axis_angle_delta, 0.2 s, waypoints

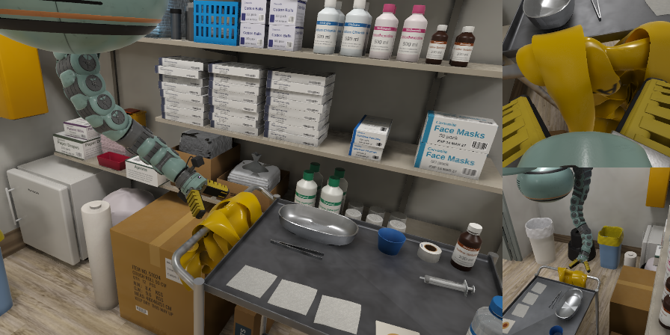R 65 -283 893, -61 -62 -49, -71 70 -1, 87. Camera -709 -81 1348, 86 -33 -39, -33 -94 6

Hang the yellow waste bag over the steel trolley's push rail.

position: -0.8 -0.8 -0.7; rotation: 0.68 -0.73 -0.08 0.3
